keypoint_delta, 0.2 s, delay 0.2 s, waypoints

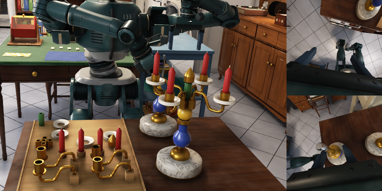R 88 364 1065, 57 81 11, 19 0 -98, 53. L 188 291 1327, 0 100 0, -98 0 -20, 110. Base. Camera 543, 2 36 93, 100 -7 0

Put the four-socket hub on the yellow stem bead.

R469489494498502510502501485 L500500500 B500500500
